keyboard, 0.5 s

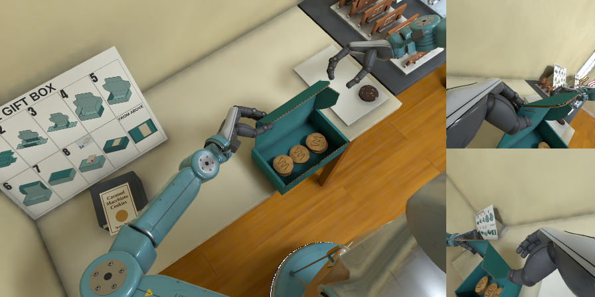R 259 759 533, -59 38 -71, -74 11 67, 38, tips 15 21 124, 21 74 126, 4 74 125. L 55 743 407, 88 41 23, 27 -5 -96, 3, tips 15 -29 124, 22 -49 125, 3 -47 124. Base. Camera 900, -6 91 41, 100 6 0

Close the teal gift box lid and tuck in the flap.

R> a7 r13 w2 i3 q3 j1 x3 thumb 0 -1 0 index 0 -1 1 middle 0 -1 0 L> x3 thumb -1 0 0
